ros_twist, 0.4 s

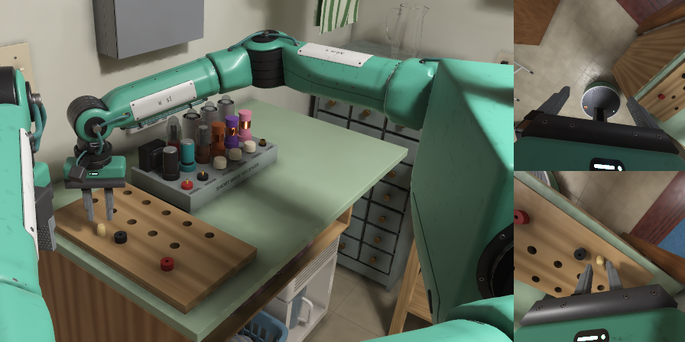R 709 -255 976, 0 0 -100, 96 29 0, 26. L 622 136 1165, 0 0 -100, 0 -100 0, 110. Base. Camera 310 555 1572, 9 -87 -49, -99 -14 6

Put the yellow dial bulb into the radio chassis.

right_twist: {linear: {x: 0.002, y: 0.000, z: -0.062}, angular: {x: 0.00, y: 0.00, z: 0.00}}
right_gripper: {position: 0.026}
left_twist: {linear: {x: 0.000, y: 0.000, z: 0.000}, angular: {x: 0.00, y: 0.00, z: 0.00}}
left_gripper: {position: 0.110}
cmd_vel: {linear: {x: 0.000, y: 0.000}, angular: {z: 0.000}}
